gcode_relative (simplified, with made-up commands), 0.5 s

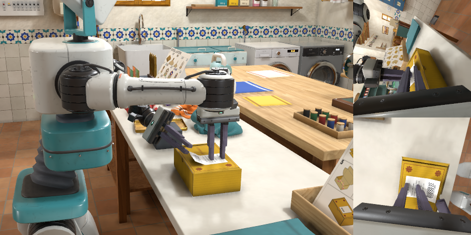R 477 -51 90, 1 0 -100, -100 4 -1, 27. L 383 -16 112, 45 -83 -33, -49 8 -87, 12. Base. Camera 0 -1149 578, 28 91 -29, 96 -29 1

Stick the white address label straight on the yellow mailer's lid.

T1 G91 G1 X-6.2 Y0.2 Z14.3 A0.0 B0.0 C0.0 S27.3
T2 G91 G1 X-5.9 Y90.5 Z50.1 A-0.1 B0.1 C-15.8 S52.2
